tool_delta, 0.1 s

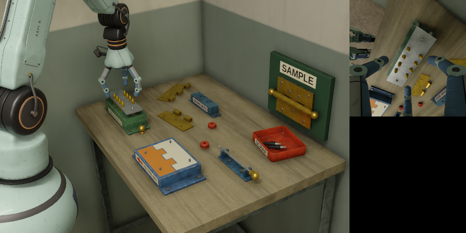R -212 617 1308, -1 100 0, 88 1 47, 93, tips 0 -54 146, 48 28 146, -47 27 146. Base. Camera 728, -3 49 87, 100 6 0

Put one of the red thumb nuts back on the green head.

R491508494500500495488t500505500i492496500m508496500 B500500500
